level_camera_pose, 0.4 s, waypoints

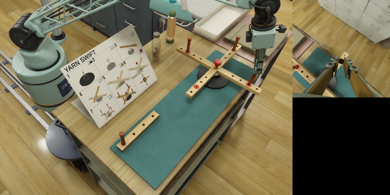R 529 771 780, 27 96 -4, -21 2 -98, 19. Base. Camera 995, 0 79 62, 100 0 0
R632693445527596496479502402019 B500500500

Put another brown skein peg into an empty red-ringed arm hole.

R632695445527596496479502402010
